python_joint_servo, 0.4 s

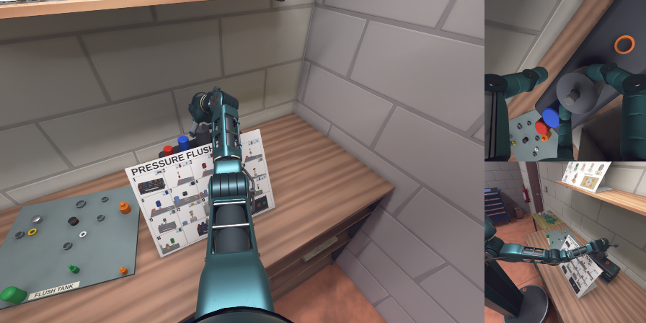R joints -5 64 49 41 -55 140, 791 161 214, 39 32 -86, -67 -55 -50, 57, tips 0 -34 151, 34 19 152, -33 19 152. Torso joints 623. Base. Camera 111 -1 691, 71 0 -70, 0 -100 0
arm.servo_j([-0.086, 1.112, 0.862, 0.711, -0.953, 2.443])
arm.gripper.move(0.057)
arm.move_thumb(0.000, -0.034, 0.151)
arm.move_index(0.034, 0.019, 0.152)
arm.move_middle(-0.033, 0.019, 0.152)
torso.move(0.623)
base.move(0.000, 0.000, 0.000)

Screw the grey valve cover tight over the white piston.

arm.servo_j([-0.070, 1.045, 0.919, 0.737, -0.961, 2.416])
arm.gripper.move(0.072)
arm.move_thumb(0.000, -0.044, 0.152)
arm.move_index(0.039, 0.023, 0.152)
arm.move_middle(-0.038, 0.022, 0.153)
